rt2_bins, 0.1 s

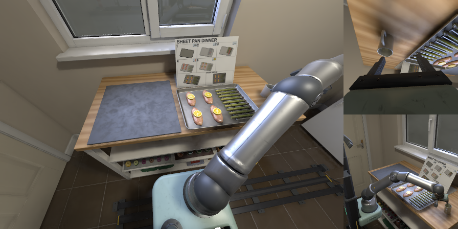R 448 -531 117, 50 23 -83, -49 87 -5, 88. Base. Head -8 51. Camera 8 139 518, 63 -9 -77, -15 -99 0

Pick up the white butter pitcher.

0 131 117 122 135 121 124 51 128 128 128 128 128
